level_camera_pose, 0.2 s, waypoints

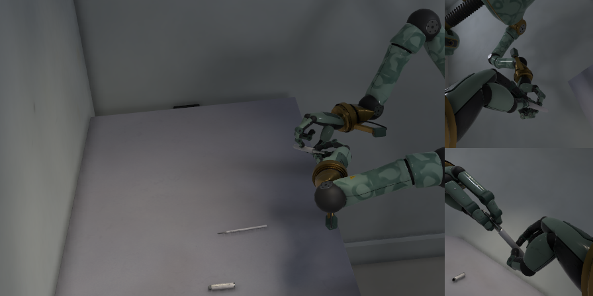R 102 795 1340, -62 60 -51, -64 -76 -13, 1, tips 15 28 90, 16 46 91, 5 37 53. L 135 779 1289, -45 27 85, -80 29 -52, 0, tips 14 -35 105, 18 -42 105, 3 -47 106. Camera 1022, -4 50 86, 100 8 0
R526699585438560449436424487001t500500500i500500500m500500500 L534695572455527585420529448000t500500500i500500500m500500500

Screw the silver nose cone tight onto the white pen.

R526699585439560449436424487000t500507497i501494497 L533695572454527585412497453000t497492498i500501500m502508497
